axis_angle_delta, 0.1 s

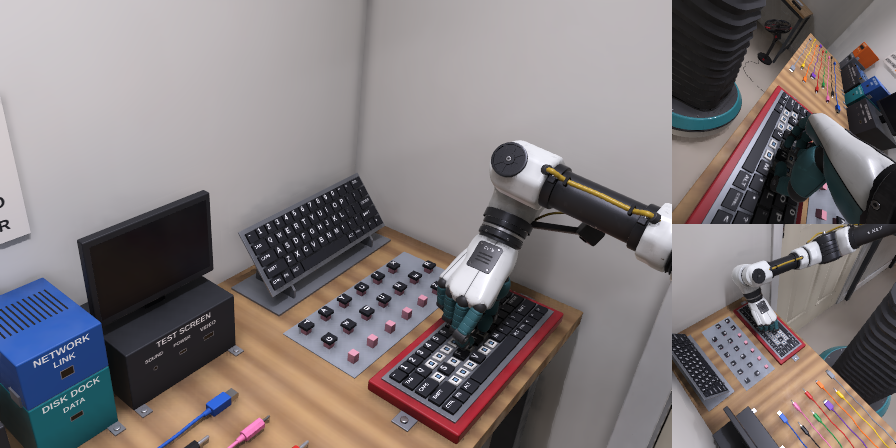R 392 -430 823, 0 0 -100, 10 99 0, 13, tips 17 27 107, 17 66 108, 6 44 72, -10 40 63, -22 40 57. Base. Camera 202 226 1360, 47 -73 -49, -82 -56 5

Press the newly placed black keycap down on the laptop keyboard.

position: 0.1 0.3 0.4; rotation: 1.00 0.04 0.00 1.6; gripper: 1.4; thumb: -0.1 0.0 0.0; index: 0.0 0.0 0.0; middle: 0.0 0.0 0.2; ring: 0.0 0.0 0.1; little: 0.0 0.0 0.1
base: 0.0 0.0 0.0
